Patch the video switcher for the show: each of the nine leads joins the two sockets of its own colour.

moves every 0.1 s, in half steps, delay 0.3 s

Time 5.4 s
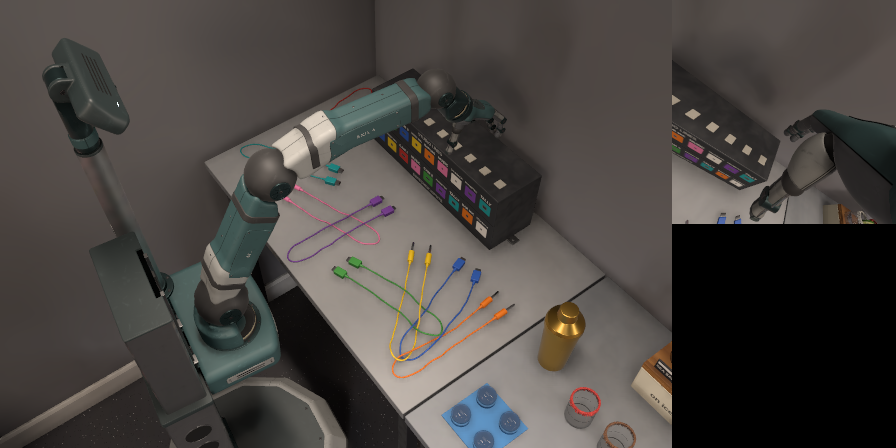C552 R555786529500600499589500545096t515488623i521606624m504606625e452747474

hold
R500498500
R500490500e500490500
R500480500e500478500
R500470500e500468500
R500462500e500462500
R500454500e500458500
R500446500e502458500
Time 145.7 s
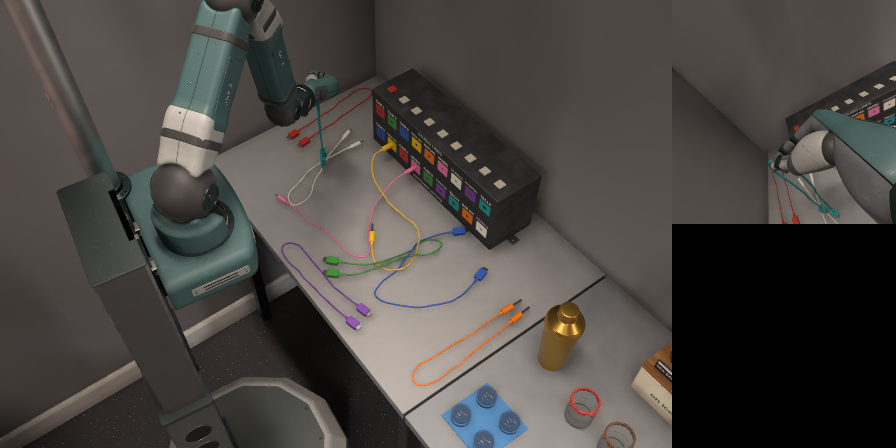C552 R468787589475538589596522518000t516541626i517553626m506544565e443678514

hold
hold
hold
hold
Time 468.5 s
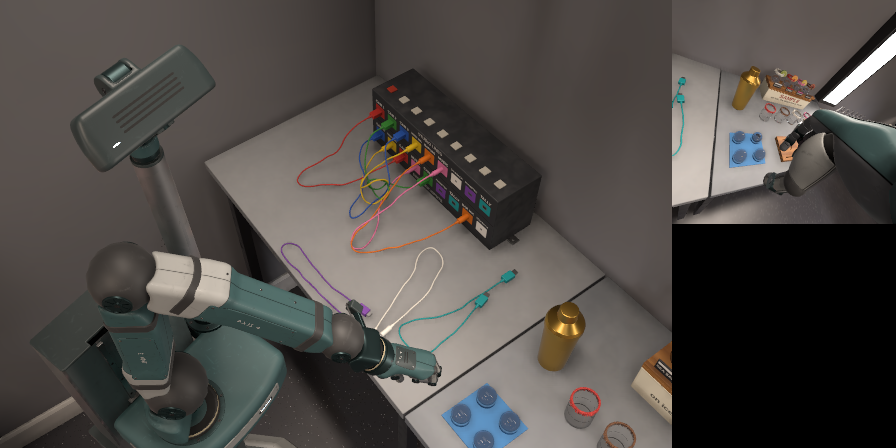C552 R514807395506599510599496484025t515519624i515575625m506544574e408708392

B494501473
R500500500 B495501480
R500500502 B497501488
B500501496
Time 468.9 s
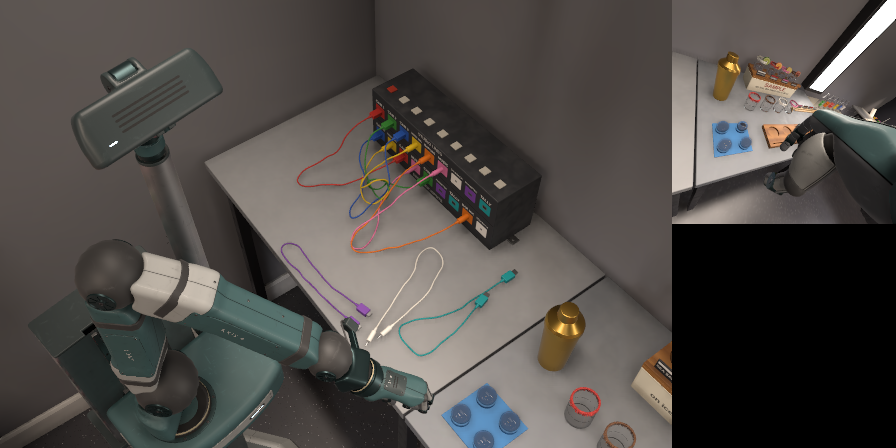C552 R510807385507599509596496474025t515519624i515575625m506544574e404708393

B507501499
B518501499
B531501497
B541500494
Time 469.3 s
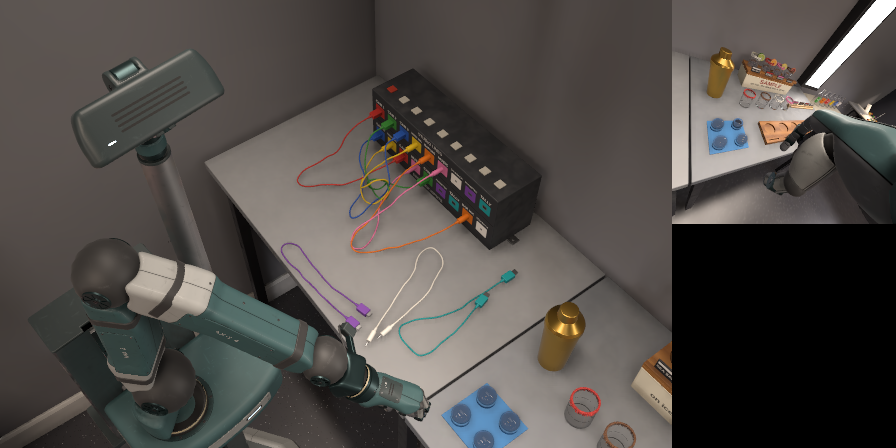C552 R509807383507599509596496472025t515519624i515575625m506544574e404708393

B550500493
B557500494
B563499495
B565499495
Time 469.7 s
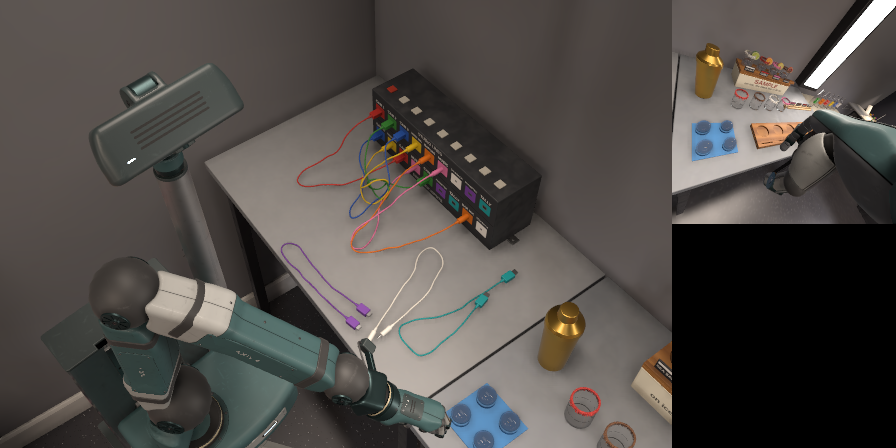C552 R521807371507599509596496472025t515519624i515575625m506544574e416708381

B565499496
B564499497
B559499498
B552499499
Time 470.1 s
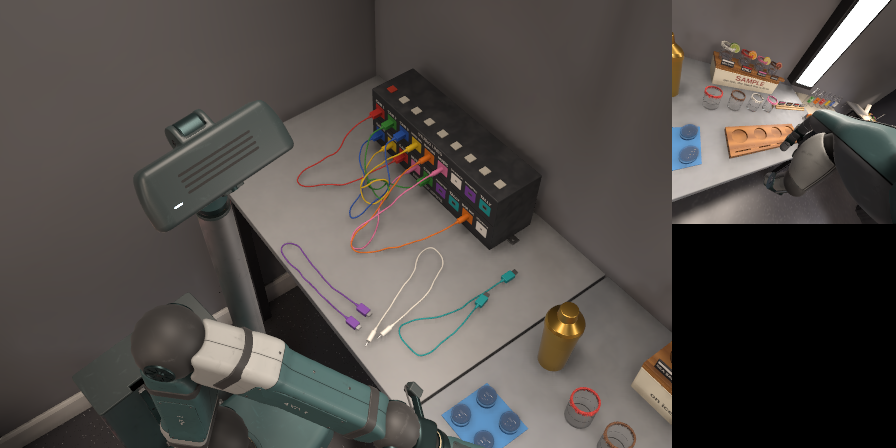C552 R539807350507599509596496472025t515519624i515575625m506544574e434708360

B544499500
B534499500
B522499501
B511499501
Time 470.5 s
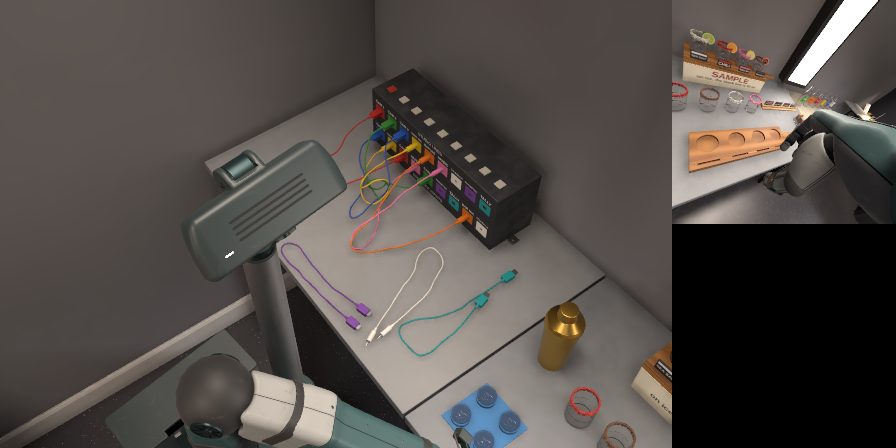C552 R555807332507599509596496471025t515519624i515575625m506544574e450708343

B503499505
B500499511
B502499518
B504499525
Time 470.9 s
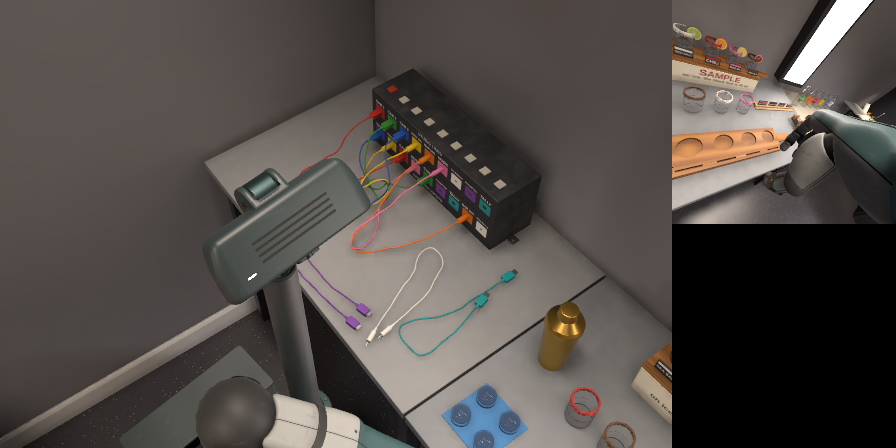C552 R559807328507599509596496471025t515519624i515575625m506544574e454708338

R502500500 B505499533
B506500540
R500500502 B507500546
B508500551
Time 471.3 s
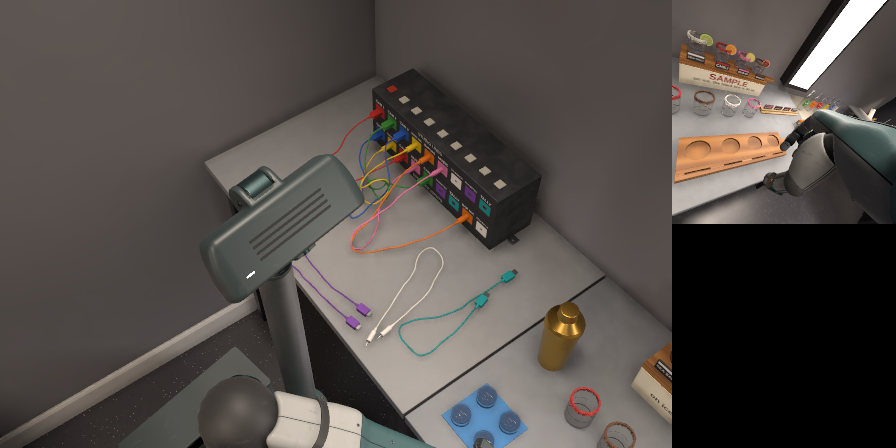C552 R561807335507599510598496478025t515519624i515575625m506544574e455708338

R500500500500500500500 B509500557
B510500563
B511500568
B511500573
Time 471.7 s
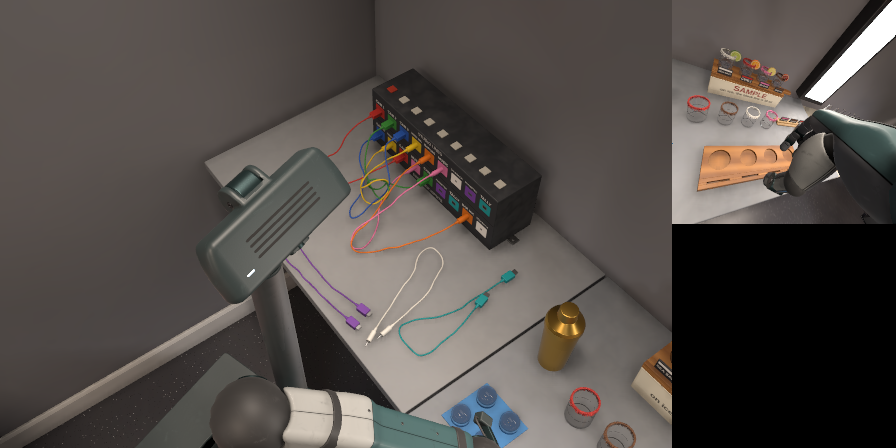C552 R564807348505599511599496491025t515519624i515575625m506544574e458708338

B512500576
R500500502 B512500580
B513500583
B513501585
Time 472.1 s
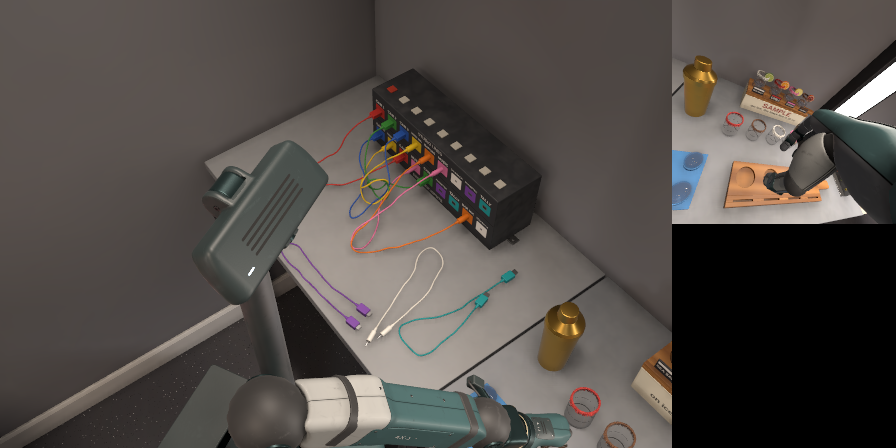C552 R565807373503599512599496514025t515519624i515575625m506544574e465708339

B514501587
B513501587
B513501587
B513501586
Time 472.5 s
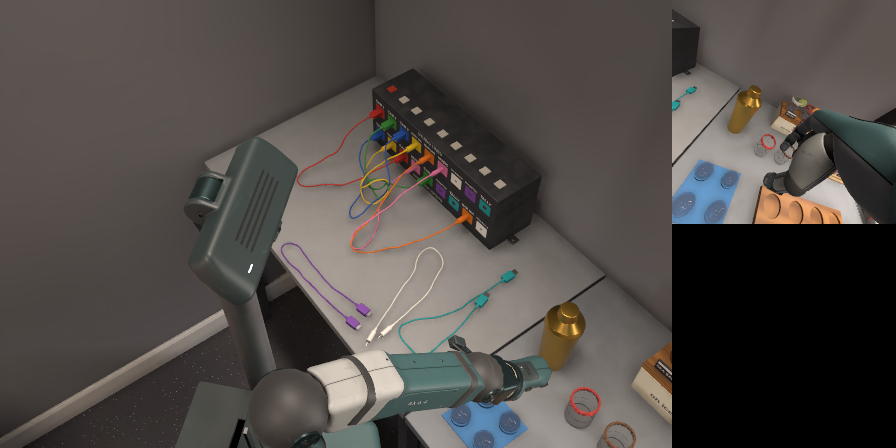C552 R561807396500599512594496535025t515519624i515575625m506544574e470708340

B514501584
B513501582
B512501579
B512501576
